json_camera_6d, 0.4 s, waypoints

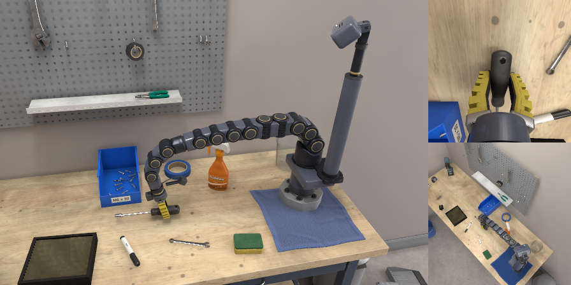R -175 244 1343, 21 81 55, 15 53 -84, 29. Camera 972, 3 -84 -53
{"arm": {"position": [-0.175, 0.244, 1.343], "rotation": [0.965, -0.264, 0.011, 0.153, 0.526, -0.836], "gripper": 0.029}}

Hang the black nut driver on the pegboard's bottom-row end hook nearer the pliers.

{"arm": {"position": [-0.133, 0.102, 1.297], "rotation": [0.870, -0.432, 0.237, 0.459, 0.538, -0.707], "gripper": 0.004}}
